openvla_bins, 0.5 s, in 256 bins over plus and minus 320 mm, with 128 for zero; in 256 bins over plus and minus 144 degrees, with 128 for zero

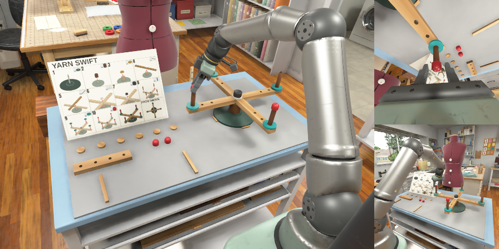R 29 -149 1010, -45 68 58, -8 62 -78, 42. Base. Camera 714, 5 -78 -62

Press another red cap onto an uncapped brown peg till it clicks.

114 129 113 128 124 131 97 128 128 128
